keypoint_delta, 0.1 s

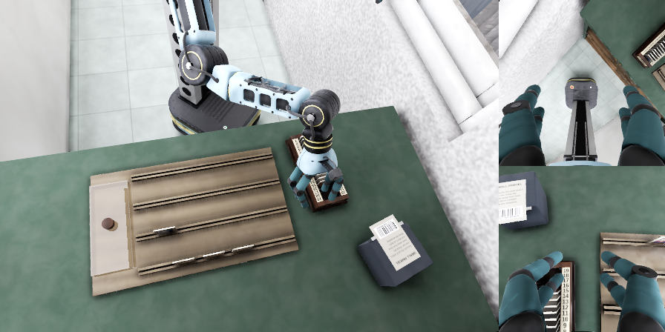R 222 652 209, 16 82 -55, -96 1 -27, 53, tips 19 -35 131, 19 35 131, -19 35 131, -19 -36 131. L 361 423 678, 0 100 0, -54 0 -84, 112, tips 19 66 131, 19 -66 131, -19 -66 131, -19 66 131. Base. Camera 759, 9 92 39, 100 -10 0

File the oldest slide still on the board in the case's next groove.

R457500465501501499491500499t500500500i500500500m500500500r500500500 L500500500500500500500500500 B500500500
